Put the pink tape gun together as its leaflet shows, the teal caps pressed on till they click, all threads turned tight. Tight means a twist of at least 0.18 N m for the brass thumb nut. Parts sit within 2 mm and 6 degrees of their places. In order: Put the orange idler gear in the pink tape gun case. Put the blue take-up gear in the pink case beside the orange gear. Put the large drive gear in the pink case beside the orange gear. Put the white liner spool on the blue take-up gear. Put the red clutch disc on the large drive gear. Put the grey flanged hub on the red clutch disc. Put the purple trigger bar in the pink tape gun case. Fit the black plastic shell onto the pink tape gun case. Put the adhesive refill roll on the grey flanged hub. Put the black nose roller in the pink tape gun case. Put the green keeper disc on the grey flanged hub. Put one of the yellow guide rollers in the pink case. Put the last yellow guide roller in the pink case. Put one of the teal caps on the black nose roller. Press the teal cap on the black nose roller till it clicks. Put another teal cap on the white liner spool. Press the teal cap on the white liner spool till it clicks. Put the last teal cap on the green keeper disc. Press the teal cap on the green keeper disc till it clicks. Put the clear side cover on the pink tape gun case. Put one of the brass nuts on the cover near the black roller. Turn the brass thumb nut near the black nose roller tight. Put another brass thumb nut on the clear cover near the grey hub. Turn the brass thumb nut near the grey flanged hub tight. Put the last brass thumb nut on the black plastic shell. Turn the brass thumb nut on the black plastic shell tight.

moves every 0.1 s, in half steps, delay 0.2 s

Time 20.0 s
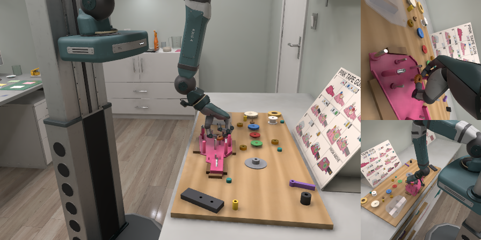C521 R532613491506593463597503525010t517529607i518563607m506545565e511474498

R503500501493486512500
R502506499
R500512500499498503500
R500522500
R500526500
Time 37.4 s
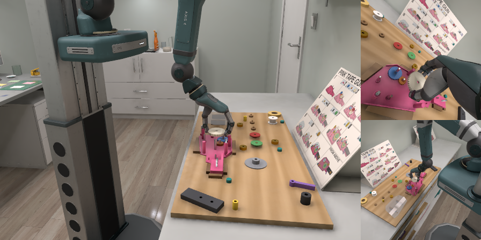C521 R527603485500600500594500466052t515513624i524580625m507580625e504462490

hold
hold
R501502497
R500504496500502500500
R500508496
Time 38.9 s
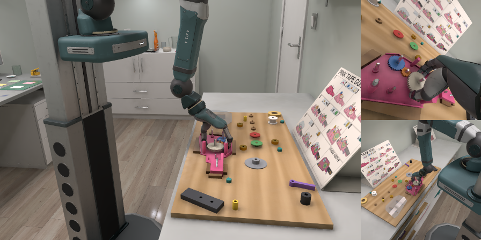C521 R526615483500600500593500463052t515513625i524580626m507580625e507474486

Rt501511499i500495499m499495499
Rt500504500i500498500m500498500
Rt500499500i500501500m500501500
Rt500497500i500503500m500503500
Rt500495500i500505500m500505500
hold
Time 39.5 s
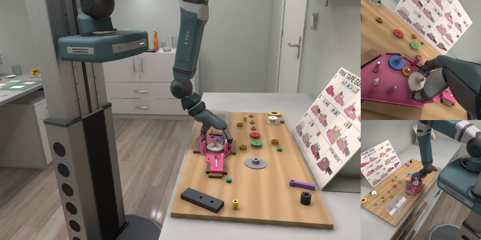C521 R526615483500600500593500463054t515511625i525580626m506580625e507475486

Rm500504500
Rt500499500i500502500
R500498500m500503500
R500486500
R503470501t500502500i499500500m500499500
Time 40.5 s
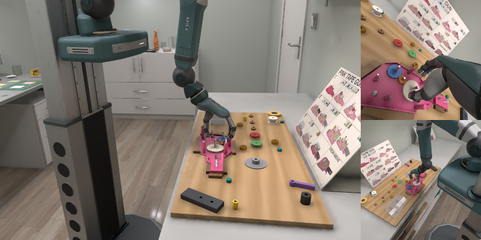C521 R530604486500600499595500469058t515511625i524584626m506584625e505465489

R532520529498488501500
R513522514
hold
hold
hold
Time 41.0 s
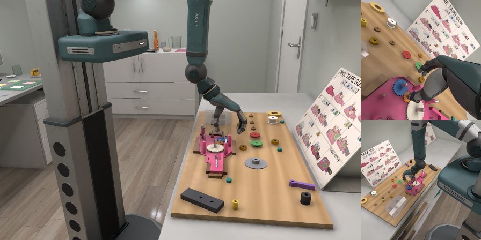C521 R539604494499600497598500481062t515508625i524585626m506585625e507463498

hold
Rt500498500i499503500m500495499
Rt500492500i497510500m499479490
Rt500486500i495513500m499465472
Rt500483499i494517498m500466457
Ri494511498m502479464
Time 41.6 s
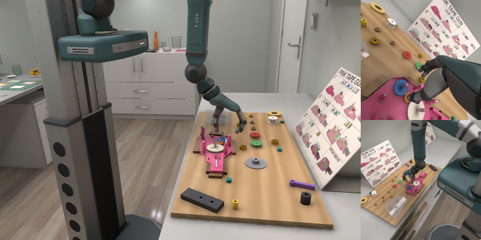C521 R539604495499600497598500481063t515504625i522591626m506572620e507463498

Rt500493498i496506498m502493480
Rm500498493
Rm500500494
hold
R503498501t500510502i500494501
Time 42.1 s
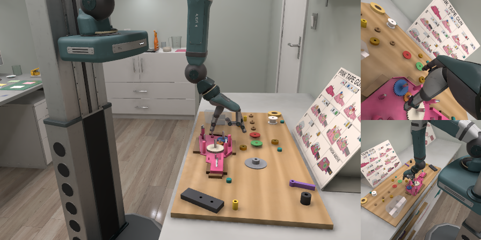C521 R539604495499600497598500481070t515489623i515603625m506544578e507463498

R515490513499494498500t500517502i500488501
R531484527497488499500t500516501i500490500
R551490547496482500500t500511500
R568500563496476502500t500510500i500494499
R576504570496474500500t500512500i500490500
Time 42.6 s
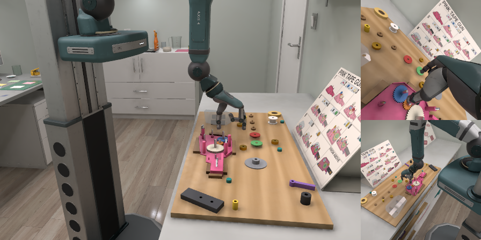C521 R543602498500600496599499487048t515504625i515590626m506544574e507462501

R576504570496476500500t500505500i500489500
R576504570496476500500t500503500i500495500
R576502572495478498500t500502500i500495500
R576504572495478498500
R576504570495480498500t500503500
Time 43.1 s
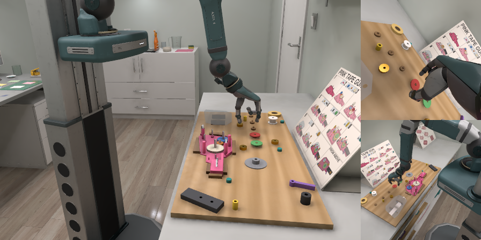C521 R563603516501600491600500509033t515514625i515580626m506544574e510465513

R576504570495480498500t500503499i500495499
R576502570495482498500t500499500i500499500
R574504571496482497500t500501500i500501500
R570506568496484497500
R554512552497488499500t500501500
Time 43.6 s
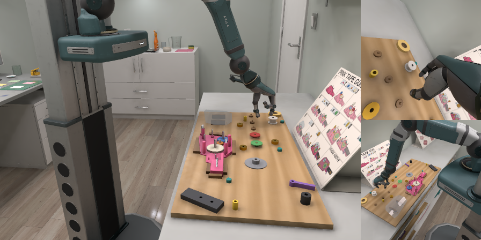C521 R584604534504599487596500527028t515516624i515575625m506544574e512473524

R534518535497492499500
R518514518499496498500
hold
hold
hold
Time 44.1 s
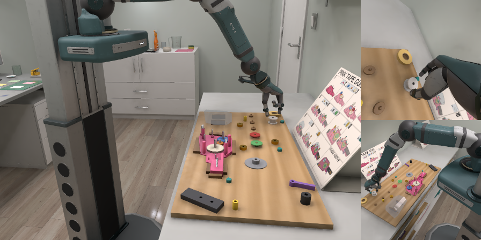C521 R594607544506599485594500535028t515517624i515577626m506544574e514484530

hold
R499512498
R498524496
R498526496
R499522498
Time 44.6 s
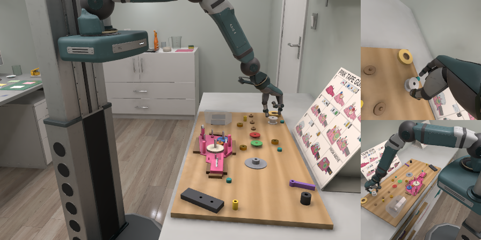C521 R594609544506599485594500535028t515517624i515577626m506544574e514485530

R500520500
R500520500
hold
hold
hold
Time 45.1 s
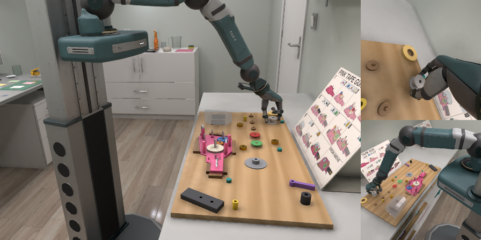C521 R594615544506599485594500535028t515517624i515577626m506544574e514491530

hold
Rt500505500i500495500
hold
Rt500505500i500495500
Rt500504500i500495500
Rt500504500i500495500
Rt500504500i500495500
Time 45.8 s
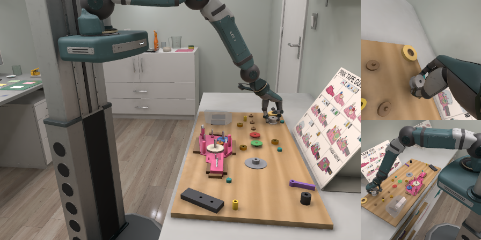C521 R594615544506599485594500535022t515521624i515572626m506544574e514491530

Rt500505500i500494500
Rt500502500i500497500
Rt500503499i500496499
Rt501507498i501493498m500500497
R496492495
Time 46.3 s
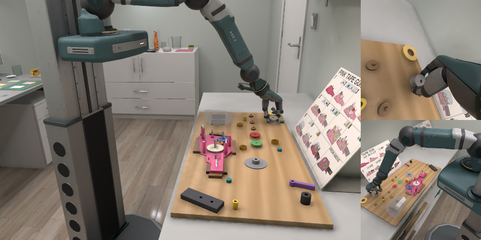C521 R594615544506599485594500535014t515526625i515567626m506544574e514491530

R487478491500502500500t500508498i500493498m500500497
R469470477500504500500m500500497
R443474459500506500500m500500497
R425480445500508500500t500506499i501493499m500500497
R417484438501510502500t500507499i501492498m500500497
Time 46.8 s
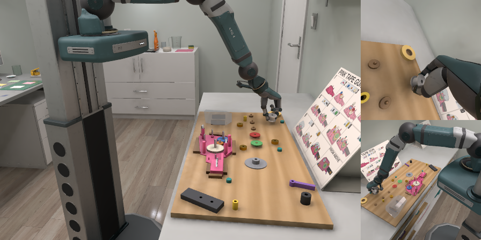C521 R591611541506599485594500534011t515528624i515564625m506544571e514485529

R415484438501510502500t501508499i502491498m500500497
R417484438498510501500t501509498m500500497
R416484436498512501500m500500497
R416484436501514502500m500500497
R416484436501514502500i501491497m500501498
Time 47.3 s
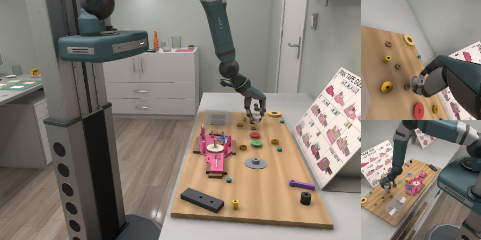C521 R570606526505599485597499526011t515528624i516564625m507544566e512471521

R416484436498514501500
R416486436498514501500
R417484438500516500500
R427492444501516502500
R446504457501512502500
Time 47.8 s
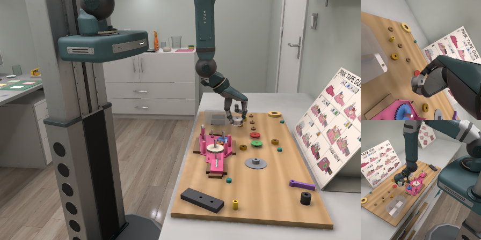C521 R548602510503599485599499513011t515529624i516565625m507545563e509462511

R469512473498508501500t501507498i501492498
R487508486t500503499i500495499
Rt500502500i500496500m500500502
Rm500499503
Ri500496499
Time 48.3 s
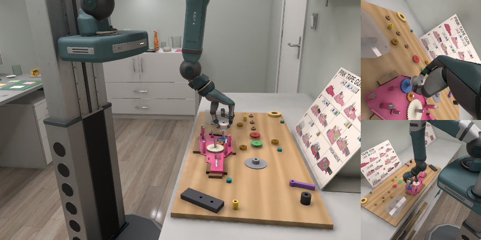C521 R535602501501599484600499504011t515528624i516565625m507545563e508462504

R500500500498498501500
R500502500496494500500
R501502502492490497500t501505499m500500501
R499504503488484494500
R498506501487484495500
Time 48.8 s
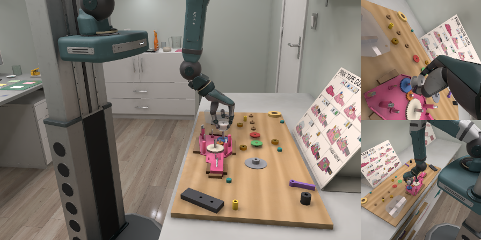C521 R535602500501599483600500506012t515527624i515565625m507544566e508462504

R498506501489486496500t500504499
R500504500492492497500
R500506500
R500512500
R500516500500500500500
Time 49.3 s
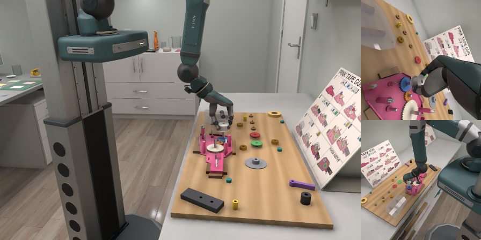C521 R535604500508596474598497518012t515528624i515565625m507544566e509465504

R500518500
R500524500
R500528500
R500528500
R498522501
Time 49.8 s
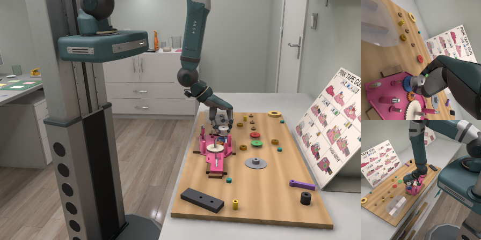C521 R535608500508596474598497518012t515528624i515565625m507544566e511469504

hold
R500502500
hold
hold
Rt500502500i501498500
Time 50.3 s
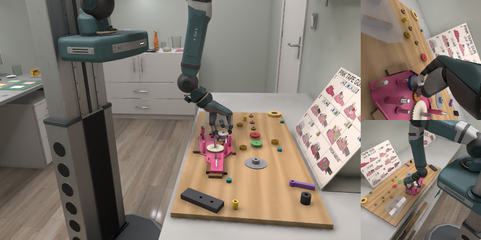C521 R535613500508596474598497518012t515528624i515565625m507544566e512474504

Rt500501500i500499500
Rt500498500i500502500
Rt500496500i500504500
Rt500492500i500508500m500500502
Rt500492500i500508500m500500505
Rt500495500m500500506
